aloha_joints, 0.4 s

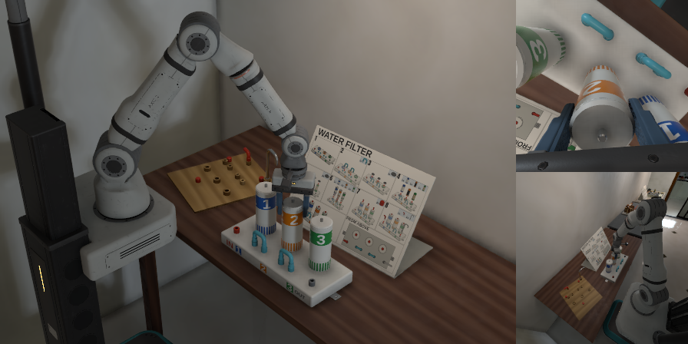R joints 42 29 117 1 34 -80, 404 -307 166, 0 1 -100, -61 79 1, 59. Torso joints 538. Base. Camera -796 -1515 1375, 56 63 -54, 75 -67 0
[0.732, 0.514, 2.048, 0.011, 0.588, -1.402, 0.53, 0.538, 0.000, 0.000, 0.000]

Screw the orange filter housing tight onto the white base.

[0.726, 0.522, 2.035, 0.006, 0.596, -0.522, 0.44, 0.538, 0.000, 0.000, 0.000]
